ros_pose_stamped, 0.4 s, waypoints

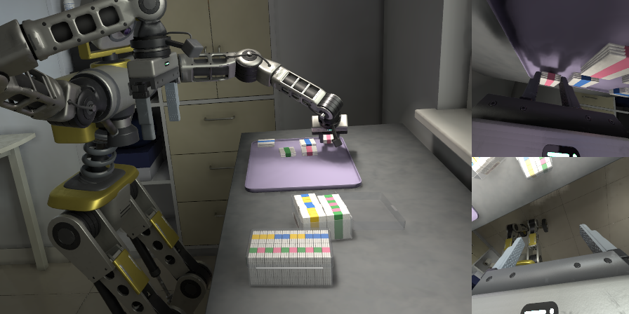R 317 -342 308, 0 0 -100, 0 -100 0, 110. L 563 423 33, -7 71 -71, -100 -10 0, 37. Base. Camera 664 -1103 518, -26 91 -33, 97 24 -8
right_pose: {position: {x: 0.3166, y: -0.3423, z: 0.3084}, orientation: {x: 1.000, y: 0.000, z: 0.000, w: 0.001}}
right_gripper: {position: 0.1100}
left_pose: {position: {x: 0.5627, y: 0.4233, z: 0.0335}, orientation: {x: -0.684, y: 0.620, z: 0.285, w: 0.257}}
left_gripper: {position: 0.0372}
base: {forward: 0.0000, left: 0.0000, turn_left: 0.000}

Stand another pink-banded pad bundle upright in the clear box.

right_pose: {position: {x: 0.3165, y: -0.3425, z: 0.3085}, orientation: {x: 1.000, y: 0.000, z: 0.000, w: 0.001}}
left_pose: {position: {x: 0.5634, y: 0.3743, z: 0.0972}, orientation: {x: -0.712, y: 0.633, z: 0.221, w: 0.207}}
left_gripper: {position: 0.0363}
base: {forward: 0.0000, left: -0.0001, turn_left: 0.000}
